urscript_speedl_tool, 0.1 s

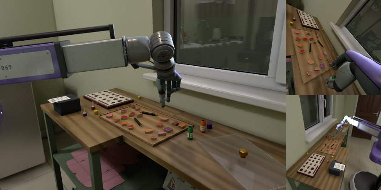R 69 251 745, 1 100 2, 28 -2 96, 34, tips 15 22 122, 23 72 123, 6 71 123, -9 32 78, -18 33 71. Base. Camera 429, -1 29 96, 100 3 0

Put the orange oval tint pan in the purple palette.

speedl(in_tool([0.089, 0.102, 0.121, -0.01, 0.03, -0.68]), a=5)
rq_move(160)
set_thumb([0.000, 0.034, 0.000])
set_index([0.000, 0.000, 0.000])
set_middle([0.000, 0.000, 0.000])
set_ring([0.000, 0.000, 0.000])
set_little([0.000, 0.000, 0.000])
set_base([0.000, 0.000, 0.00])
